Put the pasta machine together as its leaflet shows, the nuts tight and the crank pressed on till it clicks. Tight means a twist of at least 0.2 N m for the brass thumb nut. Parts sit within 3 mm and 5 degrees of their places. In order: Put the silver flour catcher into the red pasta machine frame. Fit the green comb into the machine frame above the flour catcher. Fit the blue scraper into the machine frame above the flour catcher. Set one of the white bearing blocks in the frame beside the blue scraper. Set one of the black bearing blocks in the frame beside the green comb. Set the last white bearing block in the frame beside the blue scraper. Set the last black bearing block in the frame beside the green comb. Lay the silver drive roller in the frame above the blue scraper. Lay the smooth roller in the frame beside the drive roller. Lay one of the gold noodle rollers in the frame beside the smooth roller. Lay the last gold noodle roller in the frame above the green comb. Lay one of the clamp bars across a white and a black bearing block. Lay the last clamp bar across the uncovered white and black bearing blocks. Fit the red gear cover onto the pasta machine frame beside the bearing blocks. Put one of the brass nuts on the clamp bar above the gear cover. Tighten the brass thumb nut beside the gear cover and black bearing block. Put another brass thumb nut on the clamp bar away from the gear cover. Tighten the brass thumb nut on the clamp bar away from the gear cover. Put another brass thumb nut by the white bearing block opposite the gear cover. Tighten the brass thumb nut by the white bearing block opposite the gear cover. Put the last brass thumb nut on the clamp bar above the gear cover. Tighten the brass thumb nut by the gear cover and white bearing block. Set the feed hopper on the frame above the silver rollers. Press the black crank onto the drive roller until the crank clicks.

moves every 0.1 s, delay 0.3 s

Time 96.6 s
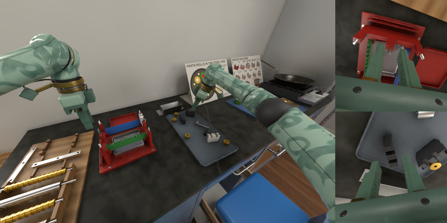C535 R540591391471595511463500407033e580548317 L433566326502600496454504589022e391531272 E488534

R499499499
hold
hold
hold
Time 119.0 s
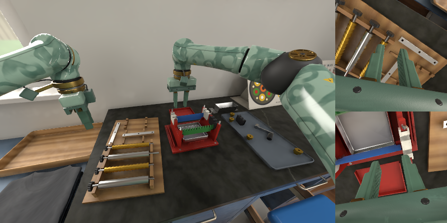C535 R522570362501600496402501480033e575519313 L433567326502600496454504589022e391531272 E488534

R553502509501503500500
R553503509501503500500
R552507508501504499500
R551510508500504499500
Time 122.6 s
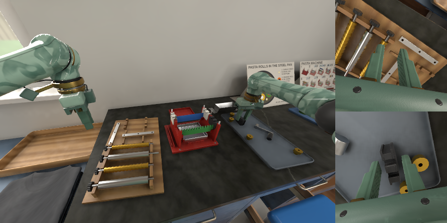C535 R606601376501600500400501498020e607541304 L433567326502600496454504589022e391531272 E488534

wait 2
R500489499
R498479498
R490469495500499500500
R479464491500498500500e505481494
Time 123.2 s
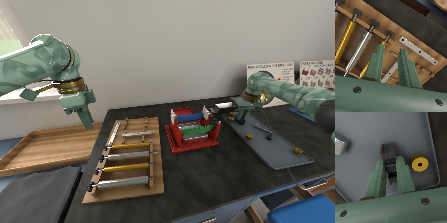C535 R606601376501600500400501498016e607540304 L433567326502600496454504589022e391531272 E488534

R467464486499498500500e504478494
R458468482499498500500
R454470481499497500500
R453470481499497501500
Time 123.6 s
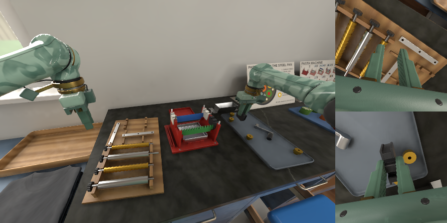C535 R600588374501600501400501496016e609533301 L433567326502600496454504589022e391531272 E488534

R453470482499497501500
R452471481499497501500
R452473481499497501500
R451475480500497501500
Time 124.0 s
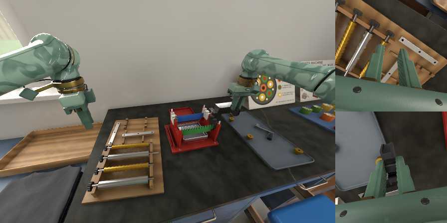C534 R581576366501600500400501492016e609526300 L433566326502600496454504589022e391531272 E488534

R449480480500497500500
R447485479499497500500
R446491479499497500500
R447494479500496501500
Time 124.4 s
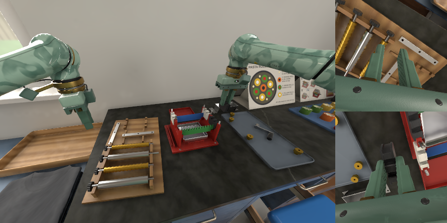C535 R561565359501600500401501488016e603518302 L433566326502600496454504589022e391531272 E488534

R447497479500496501500
R447497478500497501500
R447497479500497501500
R449499480500497501500
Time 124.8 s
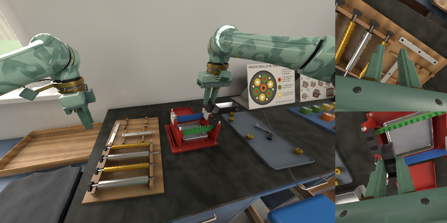C535 R539562350501600500401501483016e593513305 L433566326502600496454504589022e391531272 E488534

R460510484499497501500
R474520489
R488522495
R497518499
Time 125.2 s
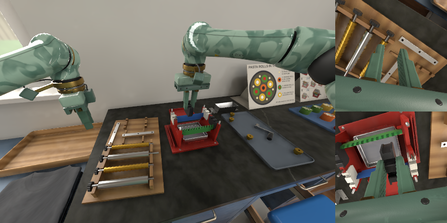C534 R518561342501600500402501479016e581510309 L433566326502600496454504589022e391531272 E488534

R500510500
hold
R501499499
hold
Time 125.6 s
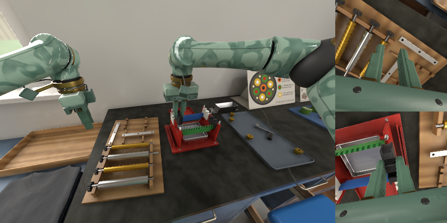C535 R513570340500600499402500478016e579514311 L433566326502600496454504589022e391531272 E488534

hold
hold
hold
R500501500
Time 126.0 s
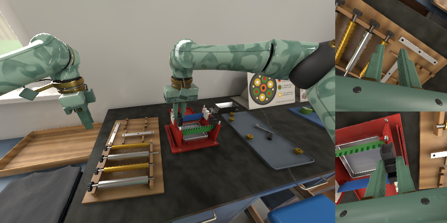C535 R513570340500600499402500478016e579514311 L433566326502600496454504589022e391531272 E488534

R500503500501500500500
R500505500
R500505500
R501505500501500500500
R501505500
R500505499
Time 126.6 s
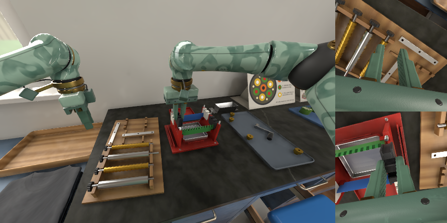C535 R513572340500600500402500478016e579515311 L433566326502600496454504589022e391531272 E488534

R500505499
R500505500
R500505500
R500506499
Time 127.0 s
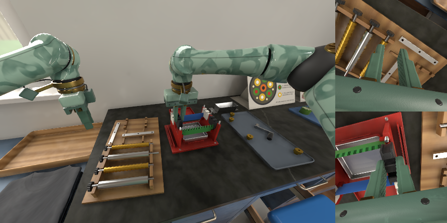C535 R513575340500600501402500478016e580516311 L433566326502600496454504589022e391531272 E488534

R500499500
R500496500
hold
hold
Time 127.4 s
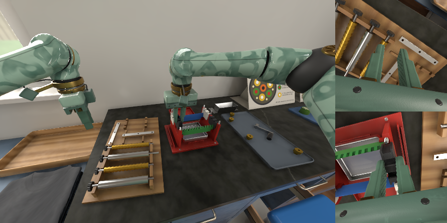C534 R513576340500600500402500478016e580517312 L433566326502600496454504589022e391531272 E488534

hold
hold
hold
R500499499
hold
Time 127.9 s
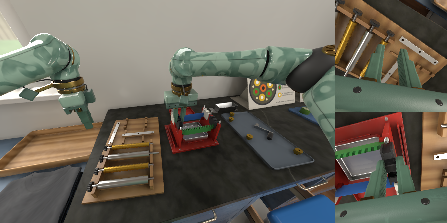C535 R513575340500600501402500478016e580516311 L433566326502600496454504589022e391531272 E488534

R500499499499501500500
hold
R500500499
R499500499
R499501499
R500501499
R500502499
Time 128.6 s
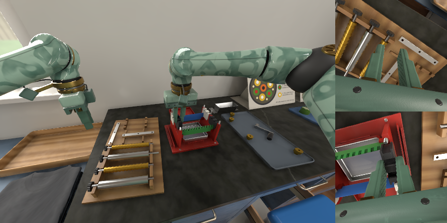C535 R513575340500600500402500479016e579516312 L433566326502600496454504589022e391531272 E488534

R500504499
R500505499
R500505499
R500505499
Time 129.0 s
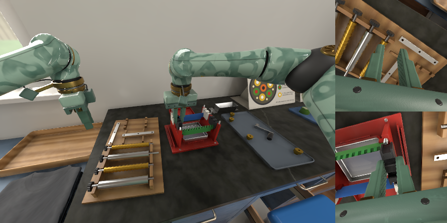C535 R513576340500600500402500479016e579517312 L433566326502600496454504589022e391531272 E488534

R500506499
R500506499
R500505499
R500505499
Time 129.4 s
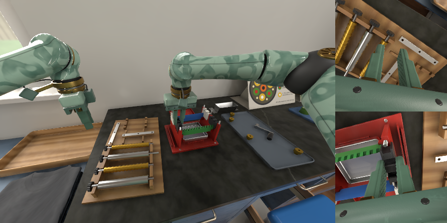C535 R513579340500600500402500479016e580518312 L433566326502600496454504589022e391531272 E488534

R500505499
R500505499
R500505499
R500505499
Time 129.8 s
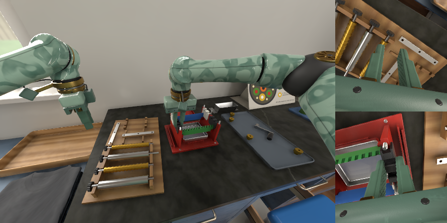C535 R513581340500600500402500479016e580520313 L433566326502600496454504589022e391531272 E488534

R500504499
hold
hold
R500499499
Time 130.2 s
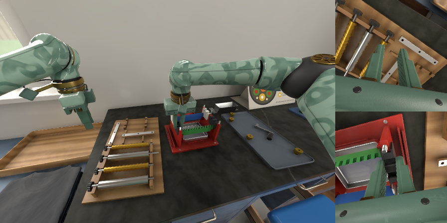C535 R513583340500600500402500479016e580521313 L433566326502600496454504589022e391531272 E488534

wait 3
R500500499500500500514 L496500494
R500498499500500500512 L491502487
R500491499 L485504480
R499481499500499500511 L482505477
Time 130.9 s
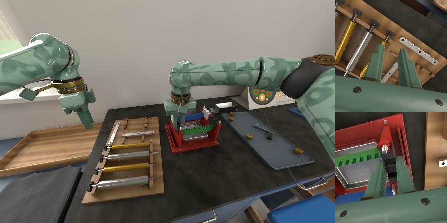C535 R513583340500600500402500479021e580521313 L432566325502600496454504589022e390531271 E488534

R495472497500496500500 L481505476500500500500
R489469494500491500500 L483504477
R480479489500483499500 L487503482500500500500
R472493486500476499500 L491502489
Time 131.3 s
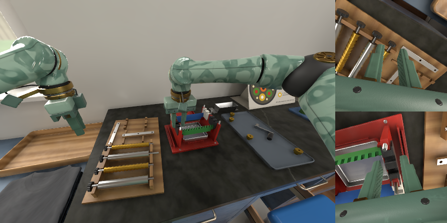C535 R512577340500600500403500476039e579517312 L426569316501600497454503589022e383533263 E488534

R469505485500473500500 L495501495
R469512485500472500500
R469515485500473500500
R468515485500473500500
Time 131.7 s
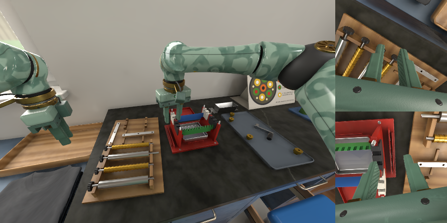C534 R502572335501600500415500448039e571516313 L422570311502600497454503589022e379534258 E488534

R468515485500473500500
R469516484500473500500
R470516484500473500500
R469516484500473501500
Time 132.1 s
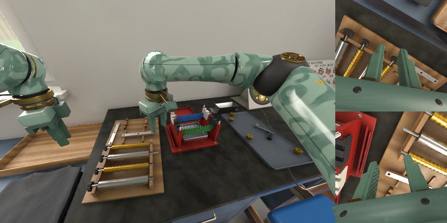C534 R490578329501600500438500421039e559522316 L421570311501600497454503589022e379534258 E488534

R469515485500473501500
R470515485500474500500
R473514486500477500500
R477512488500480501500
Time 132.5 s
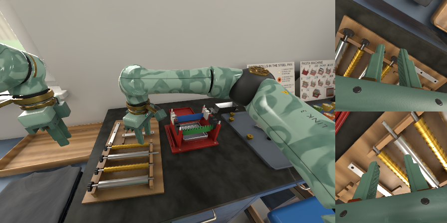C534 R475585322501600499478499402039e547530316 L421570311501600497454503589022e379534258 E488534

R483508492501485501500 L501500499
R489505494501490500500
R495502497
R499501499
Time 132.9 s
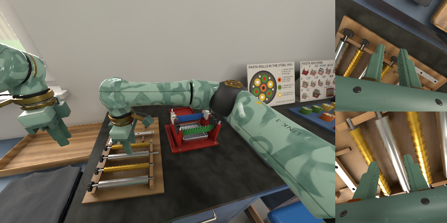C534 R466590318501600499506499400039e538536315 L422570311501600497454503589022e379534258 E488534

hold
hold
hold
hold
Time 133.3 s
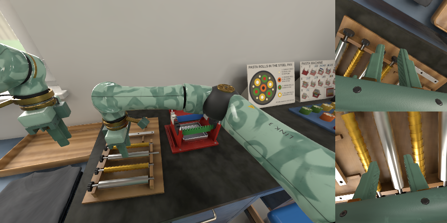C535 R464591317501600500512500401039e536537314 L422570311501600497454503589022e379534258 E488534

hold
R501499500
R502499500
hold
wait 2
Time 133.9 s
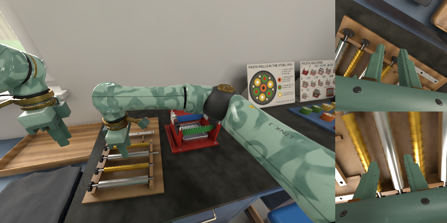C534 R464591317501600500512500401039e536537315 L422570311502600497454503589022e379534258 E488534

R500505499
R500512499499499501500
R501517500
R501517500
R500514500
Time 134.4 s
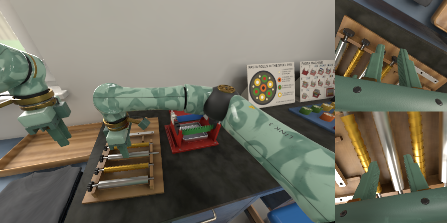C534 R464594317500600499512499401039e537539315 L422570311502600497454503589022e379534258 E488534

R500510499 L500499499
R500506499
hold
hold
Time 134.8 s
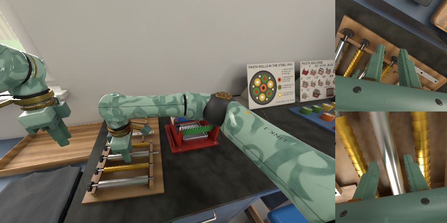C534 R465600317500600499513499401039e537543315 L422570311502600497454503589022e379534258 E488534

R500499499500500500461
hold
R501499500
hold
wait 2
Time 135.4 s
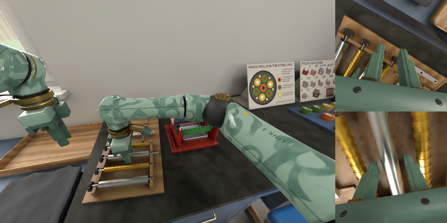C534 R465600317500600499513499401039e537544315 L422570311502600497454503589022e379534258 E488534

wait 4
R500490499
R501479500
R504466503
R511459507
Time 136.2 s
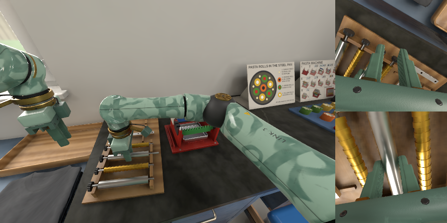C534 R465600317500600499513499401025e537543315 L422570311502600497454503589022e379534258 E488534

R521458514500499500500
R529459520
R533461523500499500500
R535462525500498500500e528485502
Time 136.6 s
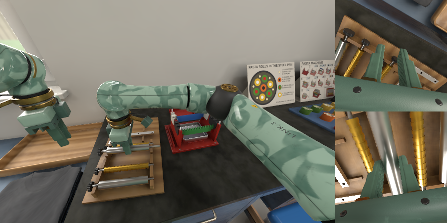C534 R468586319500600499513499401025e541533316 L422570311502600497454503589022e379534258 E488534

R537468527e530489501
R540476529501499500500
R543484531501498500500
R545492532
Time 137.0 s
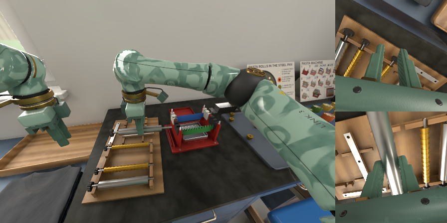C535 R481571329500600499516499401025e553526317 L422570311502600497454503589022e379534258 E488534

R545496533500499500500
R545497533500498500500
R545498532
R545498532501498499500
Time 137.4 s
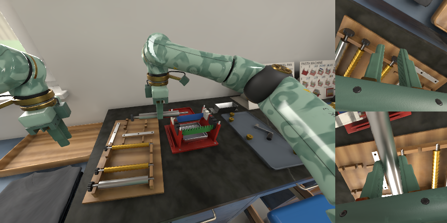C535 R501567344499600499518499402025e567527317 L422570311502600497454503589022e378534258 E488534

R544499532
R541502529500499500500
R531512522500499500500
R520520513
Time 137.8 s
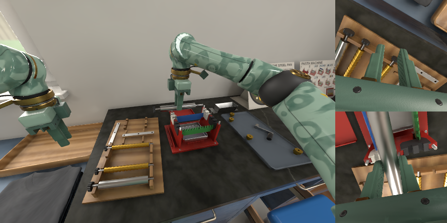C535 R520567358500600500521500402025e576530316 L422570311502600497454503589022e378534258 E488534

R508521505
R502516501
R500508499
hold
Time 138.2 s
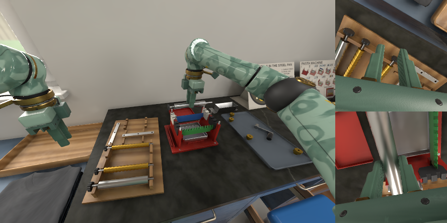C535 R529573365500600499522499402025e580535316 L422570311501600497454503589022e378534258 E488534

hold
hold
hold
hold
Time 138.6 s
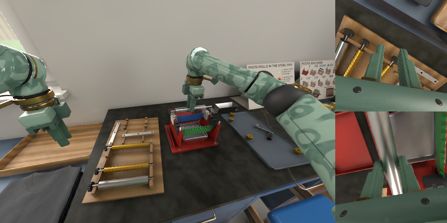C535 R529577365500600499522499402025e580537316 L422570311501600497454503589022e378534258 E488534

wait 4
R499498498
hold
hold
hold
R501499500
R502500501500499501500
R502502501499498501500
R501504500
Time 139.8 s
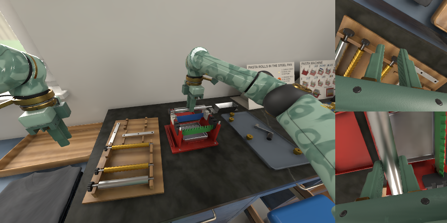C535 R529577365500600499522499402025e580537316 L422570311501600497454503589022e378534258 E488534

R500504499
R500504499e500507501
R500504499
R500504499
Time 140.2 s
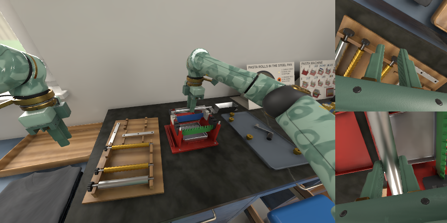C535 R530579365499600498524499403025e580539316 L422570311501600497454503589022e378534258 E488534

R500503499
R500504499
R500505499
hold
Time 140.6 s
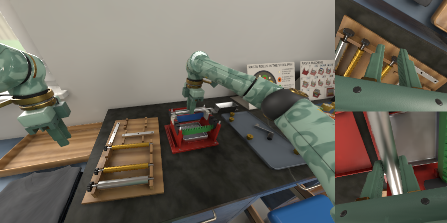C535 R530580365499600499523499403025e581541316 L422570311501600497454503589022e378534258 E488534

R500498499
hold
hold
hold
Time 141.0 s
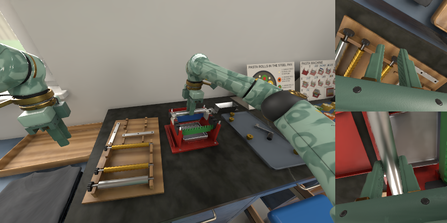C534 R530582365499600499523499403025e581541317 L422570311502600497454503589022e379534258 E488534

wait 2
R500498500500500500514
R500499500500500500508
hold
R501495499
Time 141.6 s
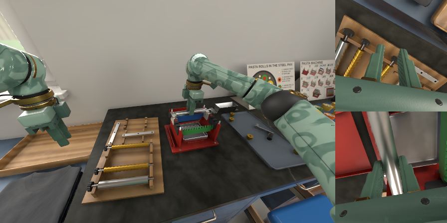C535 R530582365499600498523499403032e581541316 L422570311501600497454503589022e378534258 E488534

R501485499501500500507
R496475494
R489470486500501500500
R479474476
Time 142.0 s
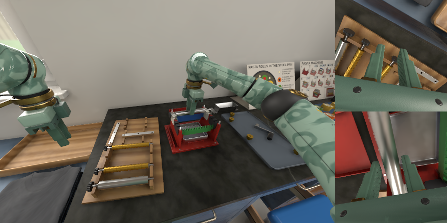C535 R530579365499600499523499403040e581540316 L422570311501600497454503589022e378534258 E488534

R470484465500501500500
R465493459500502499500
R464497457
R463501458499502500500
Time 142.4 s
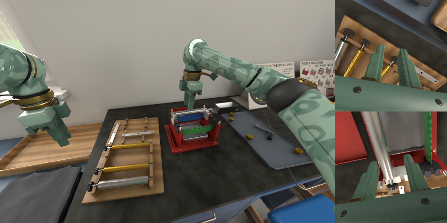C535 R520569354499600500522500402040e579532316 L422570311502600497454503589022e378534258 E488534

R464507458
R464512459499502500500
R465516460
R465519459500502501500
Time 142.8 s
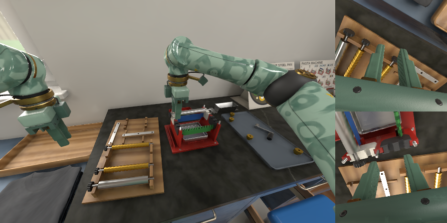C534 R507569339500600500519500402040e574528316 L422570311501600497454503589022e379534258 E488534

R466519460e474507503
R466519460499501500500e469508502
R465519460499502500500e467509501
R465520460
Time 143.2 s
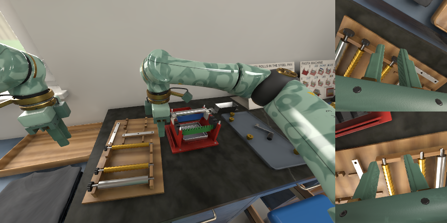C534 R492577322500600500517500401040e564529317 L422570311501600497454503589022e379534258 E488534

R466519460500501501500
R469517463500501501500
R473515467500502500500
R478511475
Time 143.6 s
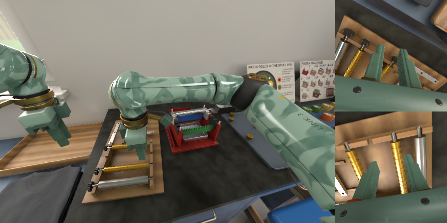C535 R478585305501600500515499401040e549532317 L422570311501600497454503589022e379534258 E488534

R484508482
R492505490
R498501496
R500499499
